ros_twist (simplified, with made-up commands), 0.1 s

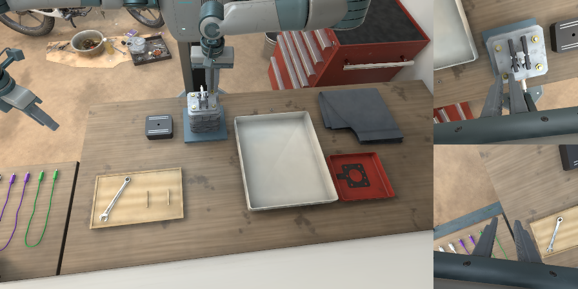R 559 -510 226, 0 0 -100, 52 85 0, 33. L 445 17 192, 0 0 -100, -11 -99 0, 12. Base. Camera 973 -44 813, -43 7 -90, 12 99 2

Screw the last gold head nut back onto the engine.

right_twist: {linear: {x: 0.000, y: 0.000, z: 0.000}, angular: {x: 0.00, y: 0.00, z: 0.00}}
right_gripper: {position: 0.033}
left_twist: {linear: {x: 0.000, y: 0.000, z: 0.000}, angular: {x: 0.00, y: 0.00, z: 0.00}}
left_gripper: {position: 0.000}
cmd_vel: {linear: {x: 0.000, y: 0.000}, angular: {z: 0.00}}
